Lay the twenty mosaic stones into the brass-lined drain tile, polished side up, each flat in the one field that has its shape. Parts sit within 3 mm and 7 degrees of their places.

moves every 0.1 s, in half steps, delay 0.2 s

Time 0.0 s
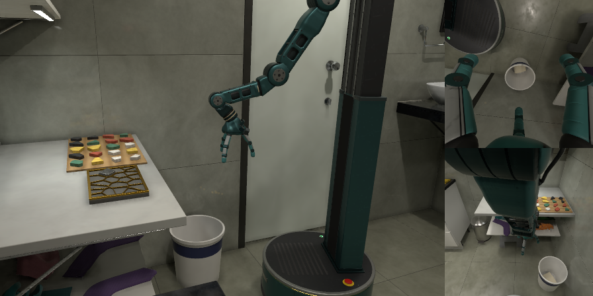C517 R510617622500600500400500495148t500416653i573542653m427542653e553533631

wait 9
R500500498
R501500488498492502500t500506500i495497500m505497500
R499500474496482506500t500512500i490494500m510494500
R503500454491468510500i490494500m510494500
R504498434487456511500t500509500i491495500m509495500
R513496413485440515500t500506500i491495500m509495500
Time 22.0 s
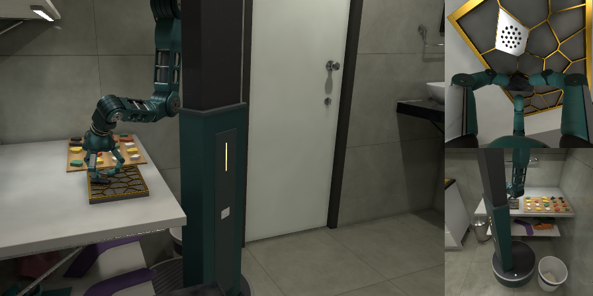C517 R401607530500600498582499443038t500474636i523513637m476514636e447556579

R456496608502548500500t500501500i497498499m503498499
R456498612502550500500t500503499i495497498m505497498
R456500612502550500500t500500501i499500500m500500501
R456500612502550500500t500500501i502501501
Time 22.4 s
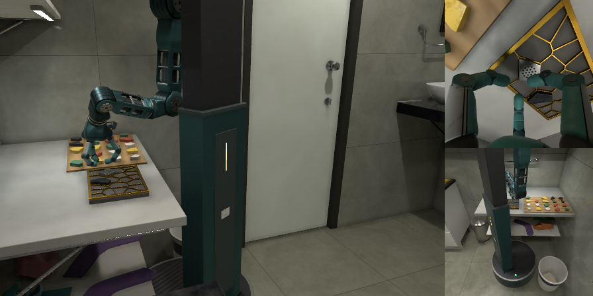C517 R393603550500600498562498421034t500474636i521512636m478513636e449556584

R454502612502550500500m498501502
R454500610502550500500
R454500612504550500500
R454500612504550498500
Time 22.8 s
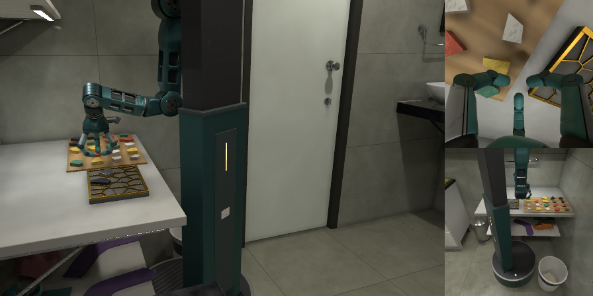C517 R384603574500600498528498404032t500475637i520512636m479512636e448556586

R454500612502548500500
R452500612502550500500
R454500612504550500500
R454500614504550500500
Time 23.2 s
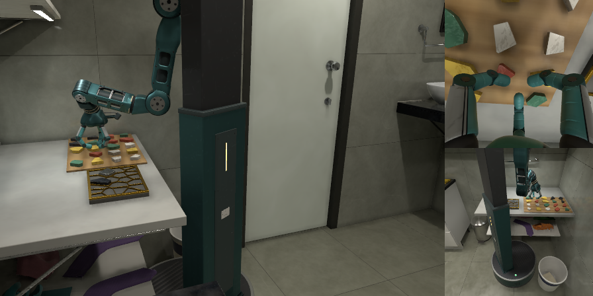C517 R374603598500600498492498400033t500475637i521512636m479512637e438555586

R454500612504548500500
R454498608502548500500
R459502598502544500500
R465506586502538500500
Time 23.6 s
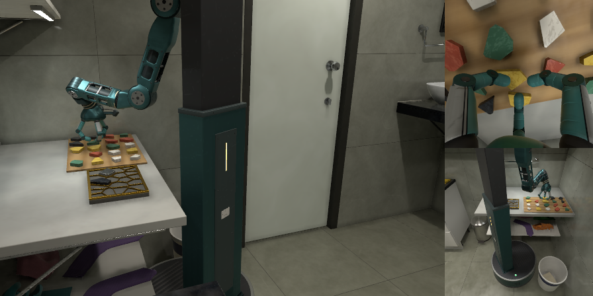C517 R365604622500600499456499410033t500475637i521512636m479512637e422551594

R472510567502530500500
R481514547502522500500
R488516527502512500500
R495514512
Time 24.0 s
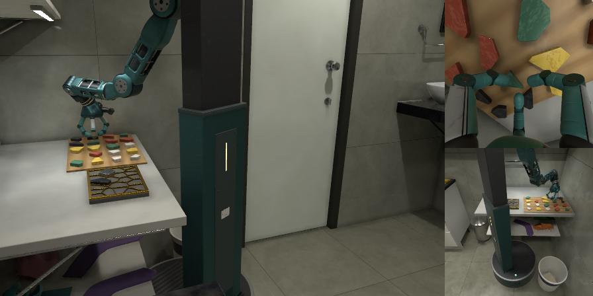C517 R357605641500600499432500426033t500475637i521512636m479512637e407541605

R500508502
R500504500
hold
hold
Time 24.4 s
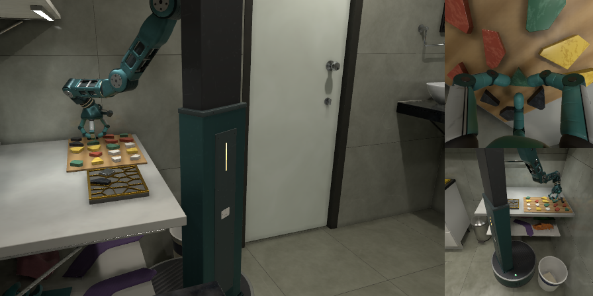C517 R356608645500600500428500430033t500475637i521512636m479512637e403538608

R500510500
R502520500
R500520500
R500514500t500504500i498499501m503499500
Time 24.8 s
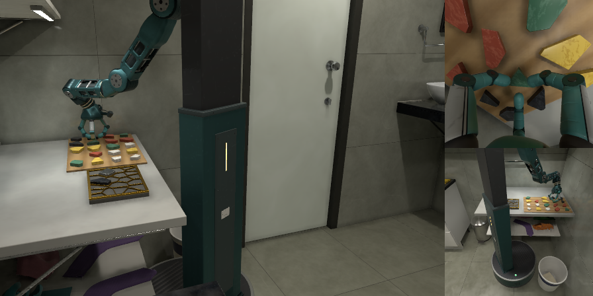C517 R356609645500600500429500430033t500475637i521512636m479512637e403538608

Rt500506500i496498501m504497500
R500502500i496498500
Rt500504500i495497500m504497500
Rt500499500i495497500m500500499
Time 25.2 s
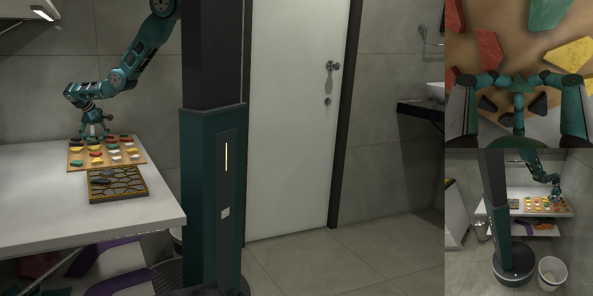C517 R356612645500600500429500430028t500478637i520512637m480511637e402537608

Rt500500499i498499499m502499499
Rt500502497i496497496m505497496
hold
R500500500
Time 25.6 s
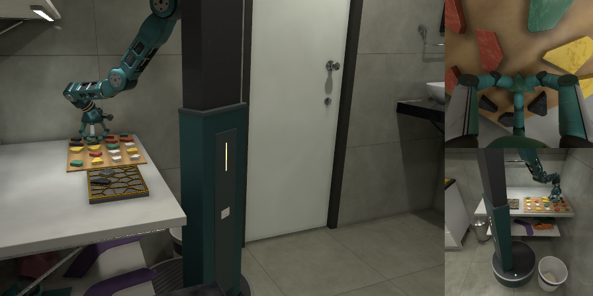C517 R356612644500600500429500430024t500480636i517510637m481511637e402537608

R500488500i495497497
R500476498500498500500
R509464484500490502500
R520458465500482500500
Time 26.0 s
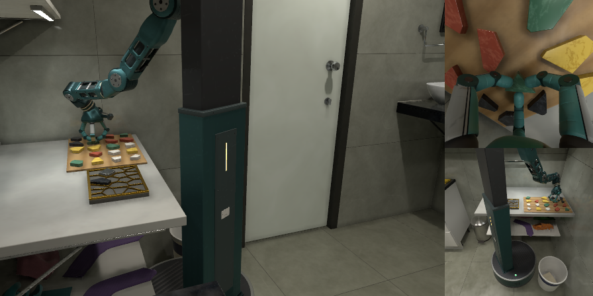C517 R356610644500600500429500430024t500480636i517510636m482511636e403538607

R536464436500468500500
R549476411500456500500t500504498m507496496
R560488397500450500500i494496496
R560496395500448500500m508496496
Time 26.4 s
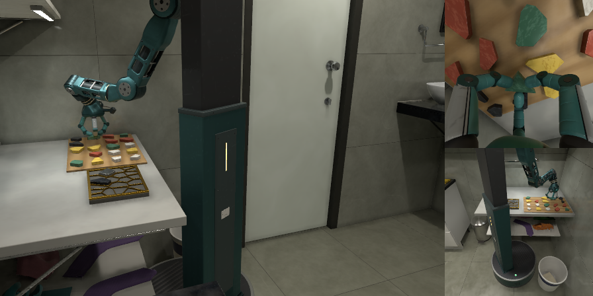C517 R361603635499600500443500418024t500480636i517510636m482511636e412545601

R560502393498446498500
R560502393498444498500
R560500395500446500500
R560500393500446500500
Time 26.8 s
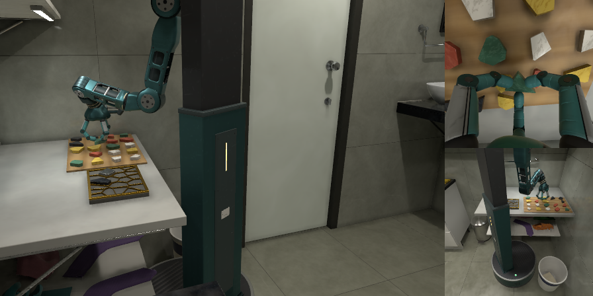C517 R374602612500600500478500402024t500480636i517510636m482511637e432554590

R560502393498446498500
R560502393498446498500
R558502395498446500500
R558502393496446500500
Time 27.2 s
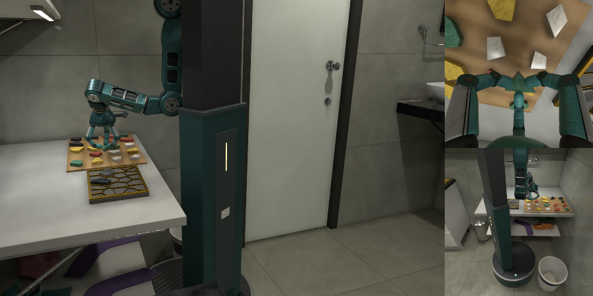C517 R386602589500600501518501402024t500480636i517510636m482510637e451556587

R560502393496446498500
R560500391498446498500
R560500393498446498500
R558502391496446498500
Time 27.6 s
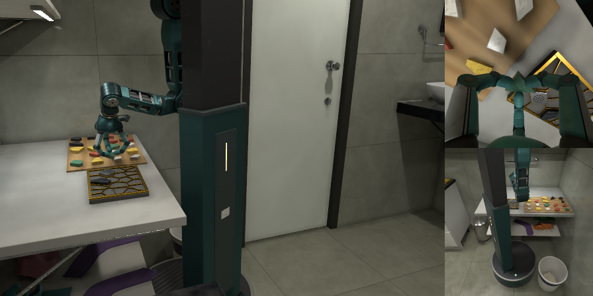C517 R399602566499600501555502417024t500480636i517510636m482510637e458556592

R558502391496446498500
R560500393498446498500
R560500393498446498500
R558502395498448498500m508496495
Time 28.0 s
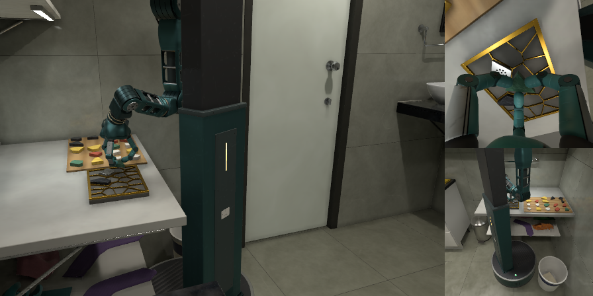C517 R411602543499600501584501445024t500480636i517510636m482510637e455556593

R553504403498452498500
R547506414498458498500
R536510432498466498500
R529512448498474498500
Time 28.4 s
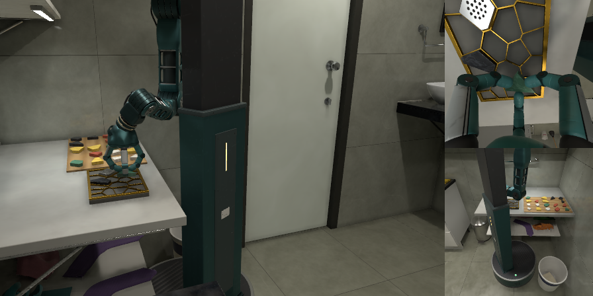C517 R423602522499600501598501479024t500480636i517510636m482510637e451556583

R518516467498486498500
R509516484498494500500
R502510494
hold
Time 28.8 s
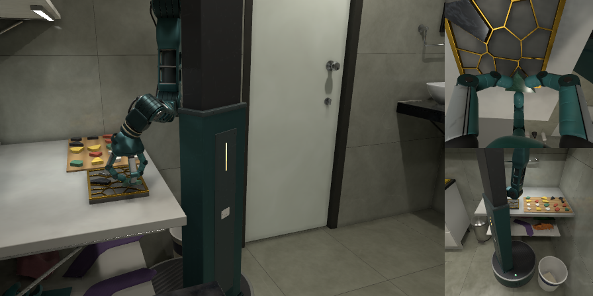C517 R428605512500600501600500494024t500480636i517510636m482510637e451556577

hold
Ri494496497m509495494
hold
R500506502496498498500
R500512504494498496500
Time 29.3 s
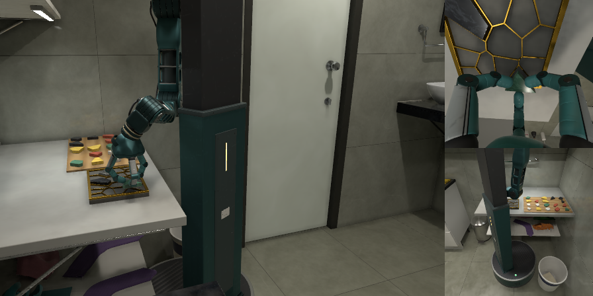C517 R428606512500600500600500495024t500480636i517510636m482510637e451556577

R500514504494500498500
R500514500
R502514498
R500510498t500503498i496497497m507497495
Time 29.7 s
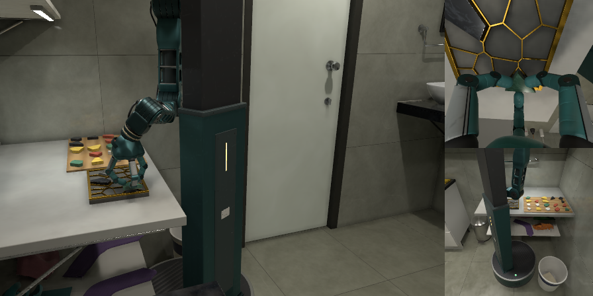C517 R428608512501600497600499496024t500480636i517510637m482510637e451556579

R500506500t500501499i499499499m502499498
Rt500499500i501500500m499500500
R500502502t500498500i501501500m499501500
Rt500497500i502501500m498501500
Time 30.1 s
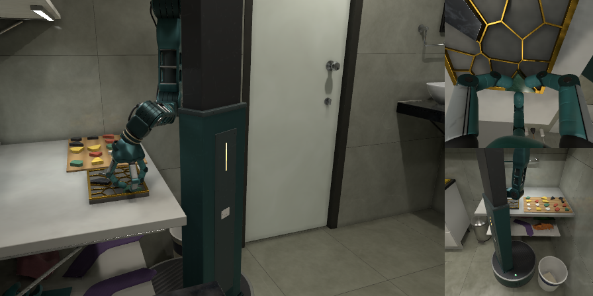C517 R429611512501600496600499496024t500480636i517510637m482511637e451556579

Rt500497500i503502500m497502500
hold
R500498500i502501500m499501500
R500488500
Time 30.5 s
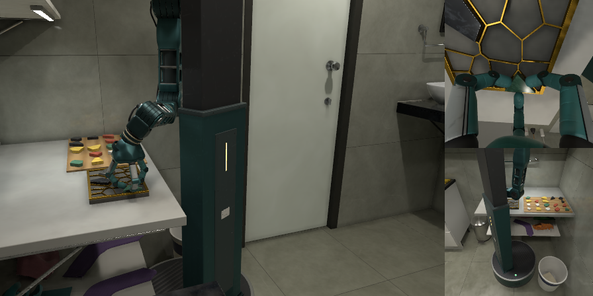C517 R429611512501600496600499496029t500477636i519511637m480511636e451556579

R496476504t500498501i502501500m499501500
R477468521502502500500t500492501i507504500m494504500
R456470542502506500500t500490503i509505502m492505502
R435480561500508500500
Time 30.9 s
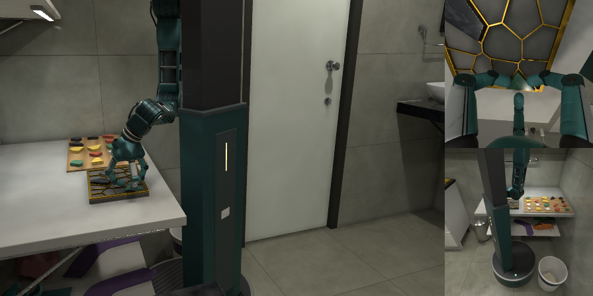C517 R428607513501600496600499496033t500475636i521512637m478513637e451556580

R420490576502510500500
R413496585502510500500
R411498585502510502500
R411500585502512502500
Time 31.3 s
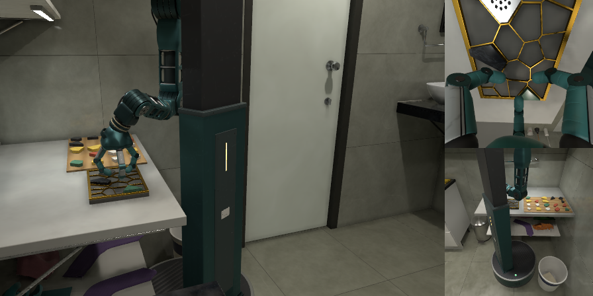C517 R415604525502600497599498490051t500466639i529517639m471517638e452556587

R409500585502512502500
R409500585502510502500
R409500585504510502500
R409500585504510502500
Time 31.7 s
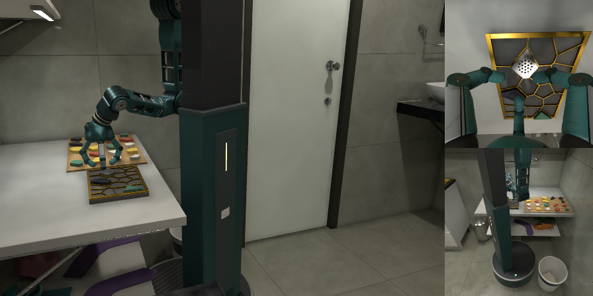C517 R396603543502600498598498482052t500466639i530517639m471517638e455556591

R409500583502510504500
R418504576502510504500
R428504566502508502500
R441508553502506502500
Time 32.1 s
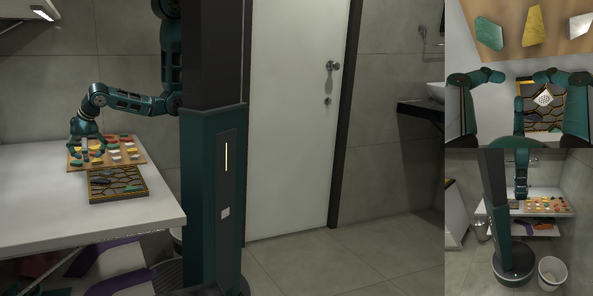C517 R377603562501600499597498475052t500466639i530517639m471517638e452556587

R456512542502506502500
R475516525
R487516511502502502500
R496510504
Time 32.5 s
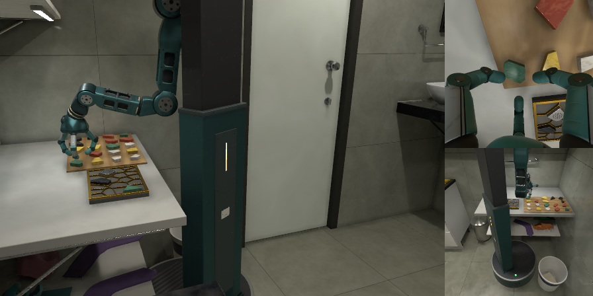C517 R365605574501600499595499470052t500466639i530517639m471517638e444556585

hold
hold
hold
R498512498
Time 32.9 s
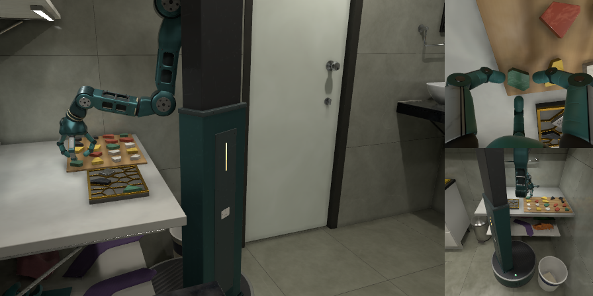C517 R363607576500600500595500469052t500466639i530517639m471517638e444556585

R496524496
R498524498
R500516500t500504498i497499498m502499498
R502510500t500506498i496497498m504497498
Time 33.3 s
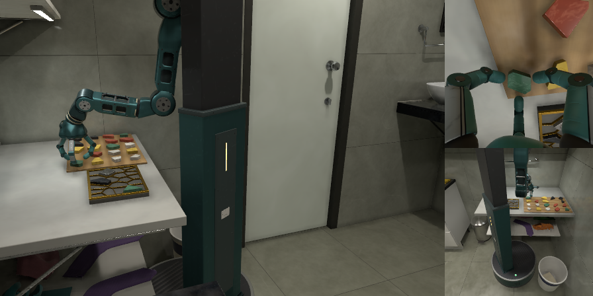C517 R362611575500600500595500469052t500466639i530517639m471517638e443556585

hold
R500500500t500502499i497498499m504498499
Rt500496501i499500500m502499500
Rt500498500i497498498m503498498
Rt500501500i494496497m506497497
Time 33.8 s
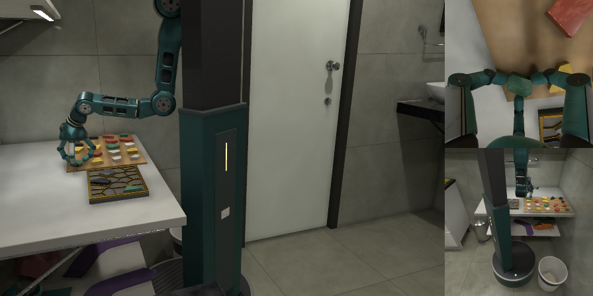C517 R362612575500600500595500469044t500471637i526515637m474515637e444556585

Rt500504499i492495496m508495496
Rt500504499
hold
R500498500
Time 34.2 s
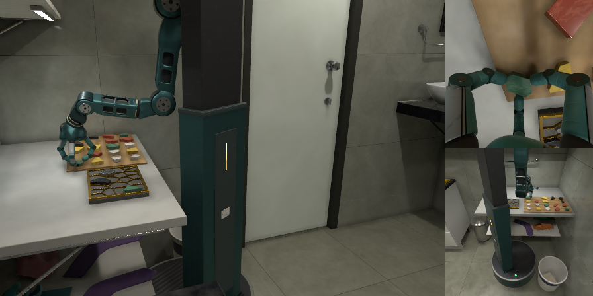C517 R362612575500600500595500469043t500469638i525515636m474515637e443556585

R500490500
R502478498m507496496
R515462485500502500500
R534454470500506500500
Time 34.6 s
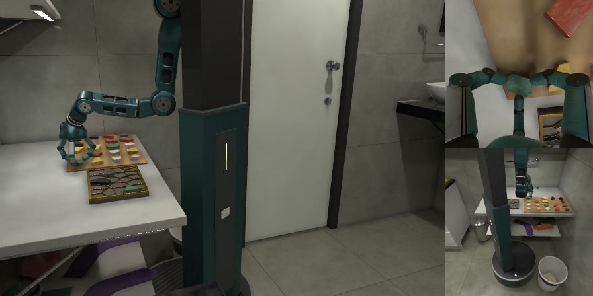C517 R362610575500600500595500469043t500469638i525515636m475515637e444556585

R559462449500510500500
R578478432500512498500
R588490423500514498500
R588498421500514498500
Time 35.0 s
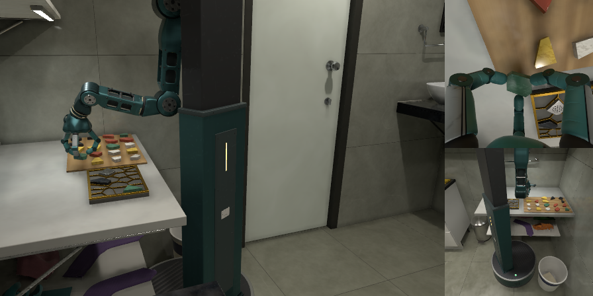C517 R372603567499600500593501464043t500469638i525515636m475515637e447556586

R588500421500514498500
R588502423498514498500
R580504430498514498500
R569506440500512498500
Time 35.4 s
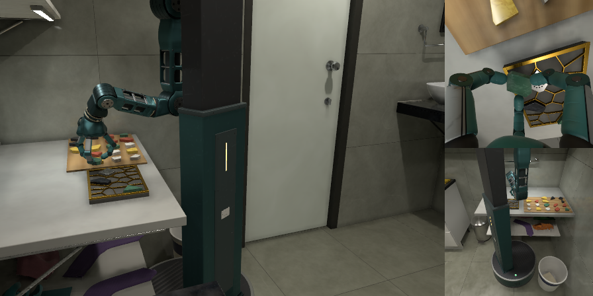C517 R391602550499600501589501454043t500469638i525515636m475515637e452556588

R555510449500510498500
R542514460498506498500
R525516475498504498500
R511516489
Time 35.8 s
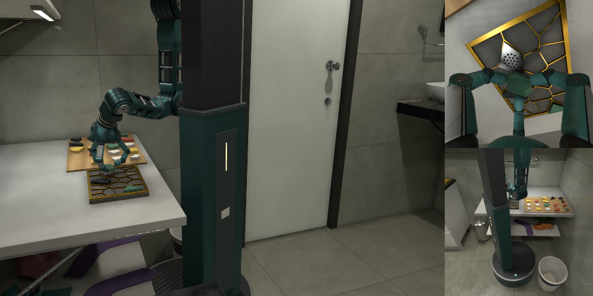C517 R404603538499600501585501447043t500469638i525515636m475515637e451556586

R504510496
Rt500504498
R500500500
hold
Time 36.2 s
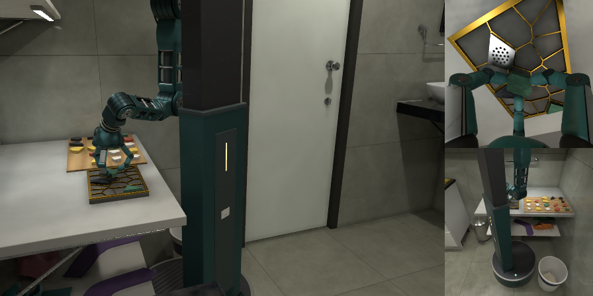C517 R407606535500600500584500446043t500469638i525515636m475515637e451556585

R500500500500500498500
R500508502500504496500
R500516502500506494500
R500516500
R500512498500502498500
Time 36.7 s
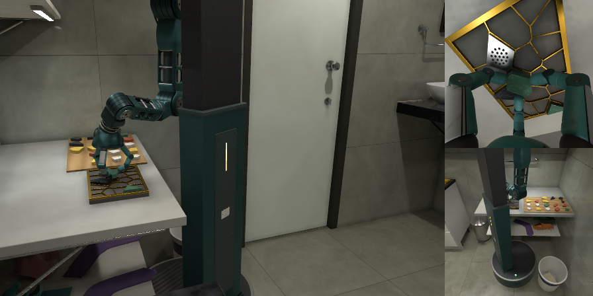C517 R407607536502600500583498445043t500469638i525515636m475515637e451556584

R500508498
R500506498t500503498i495496497m505497497
Rt500501499i498499499m502499499
R500502500t500499500i501500500m499500500
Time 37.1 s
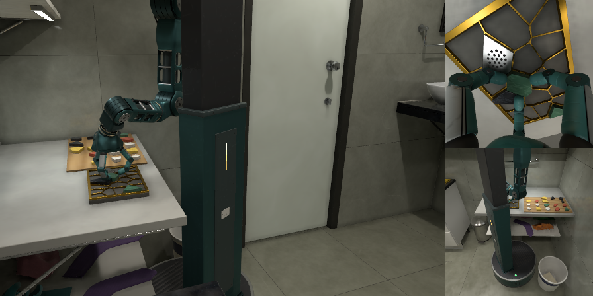C517 R407610535503600500582497443043t500469638i525515636m475515636e450556584

R500500500i501501500m499501500
R500496500t500497501i502501500m498501501
R500494500t500496501i503502501m497502501
Rt500497501m497502501
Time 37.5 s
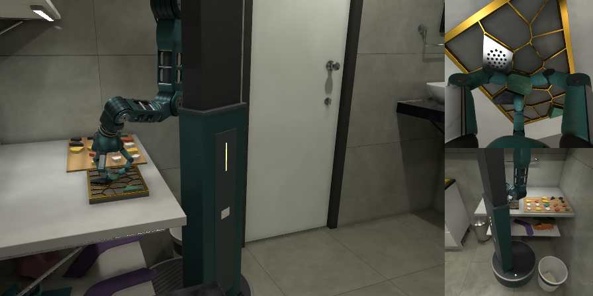C517 R407610535503600500582497443044t500469637i526515636m474515636e450556584

Rt500499500m498501501
Rt500501500
hold
R500488502
R500478508500504500500t500503498i497499499m502499499
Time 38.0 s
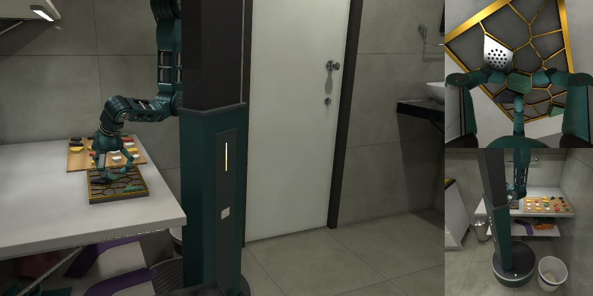C517 R407609535503600500582497443050t500466638i529517637m471517638e450556584

R494474536500516500500t500505498i495497499m504498499
R486478565500528500500t500505499
R483486593502538500500i495497500m503498499
R480494611502546502500t500501500i496498500m505497499
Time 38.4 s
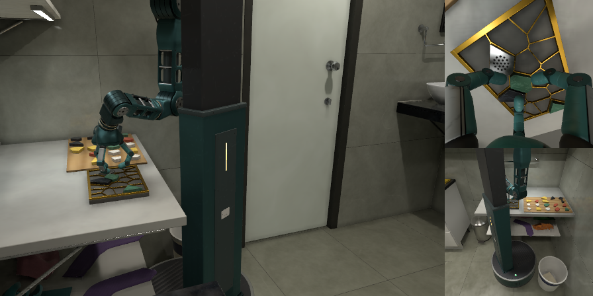C517 R406605540503600500578497437044t500470636i526515637m473515637e451556585

R477498621502550502500t500503500i497498500
R477500623504552500500t500502499i499499499m501499499
R477500621504552500500t500505498i497498497m503499498
R475500621504552502500t500499500i499500500m500500501
